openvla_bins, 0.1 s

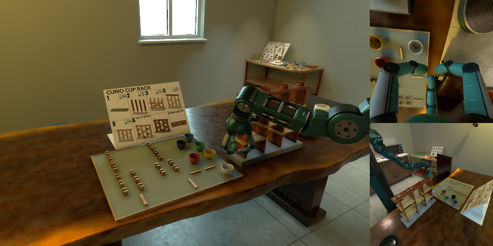R 187 111 923, -2 92 40, 6 40 -91, 17, tips 0 -17 136, 14 8 136, -14 8 137. Base. Camera 605, 2 -92 -39

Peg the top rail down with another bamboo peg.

132 146 124 128 128 128 30 128 128 128 128 128 128 128 128 128 128 128 128
